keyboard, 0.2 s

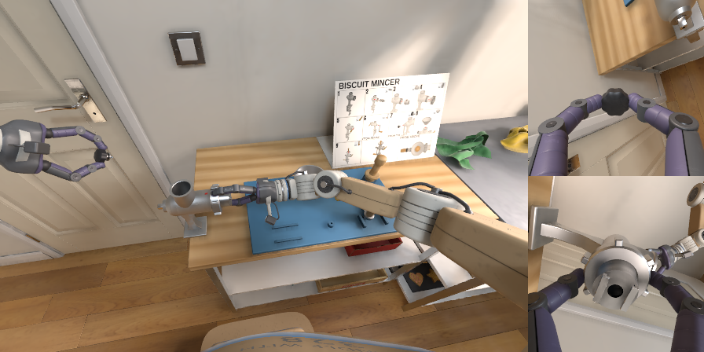R -114 452 318, -99 0 -16, 5 -95 -31, 65, tips 0 -40 145, 0 41 147. L -369 326 345, 41 72 56, -8 64 -76, 23, tips 0 19 145, 0 -20 146. Base. Head -9 49. Camera 581, 0 75 66, 100 0 0

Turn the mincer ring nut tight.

R> f1 k22 l4 x15 L> x15
